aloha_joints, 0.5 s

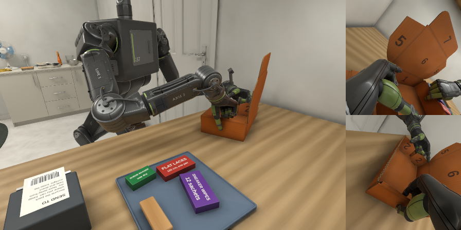R joints 44 32 -45 98 69 -72 -39, 490 -89 44, 16 -1 -99, 18 98 2, 5, tips 16 32 124, 16 59 124, 6 46 61, -10 43 56, -22 42 51. L joints 15 14 4 84 93 -64 9, 514 125 84, -8 -99 -11, -100 9 -1, 70, tips 15 12 123, 15 -101 125, 6 -44 74, -10 -40 66, -22 -39 60. Torso joints 373. Base. Camera 610 -737 349, -42 83 -38, 90 44 -3
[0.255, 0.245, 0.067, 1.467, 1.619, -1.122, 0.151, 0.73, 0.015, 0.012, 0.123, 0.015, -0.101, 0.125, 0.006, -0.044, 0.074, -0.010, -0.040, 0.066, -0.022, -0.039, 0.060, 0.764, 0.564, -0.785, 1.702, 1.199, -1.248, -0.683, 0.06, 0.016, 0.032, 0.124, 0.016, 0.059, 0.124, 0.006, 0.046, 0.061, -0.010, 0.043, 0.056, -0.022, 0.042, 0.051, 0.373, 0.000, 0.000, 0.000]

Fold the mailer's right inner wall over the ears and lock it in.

[0.256, 0.246, 0.066, 1.467, 1.618, -1.121, 0.154, 0.73, 0.015, 0.013, 0.123, 0.015, -0.106, 0.123, 0.006, -0.044, 0.074, -0.010, -0.040, 0.066, -0.021, -0.039, 0.059, 0.751, 0.560, -0.794, 1.687, 1.192, -1.241, -0.693, 0.00, 0.016, 0.038, 0.122, 0.016, 0.056, 0.124, 0.006, 0.045, 0.063, -0.010, 0.043, 0.056, -0.022, 0.042, 0.051, 0.373, 0.000, 0.000, 0.000]
